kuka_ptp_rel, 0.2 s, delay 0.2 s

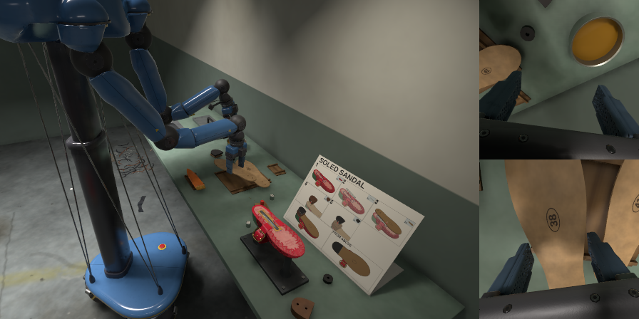R joints -33 27 69 -1 -97 73, 513 58 915, -1 -2 -100, 65 76 -2, 71. L joints 17 6 115 0 -103 -28, 492 343 1007, 28 9 -95, 17 97 14, 94. Torso joints 786. Base. Camera 526 -1101 1641, 0 86 -51, 100 2 4

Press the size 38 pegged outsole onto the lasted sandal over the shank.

R: PTP_REL {A1 1.94, A2 -0.30, A3 1.92, A4 -0.55, A5 -2.23, A6 -10.61}
R: GRIP(68.1)
L: PTP_REL {A1 0.00, A2 0.03, A3 -0.06, A4 0.00, A5 0.01, A6 0.00}
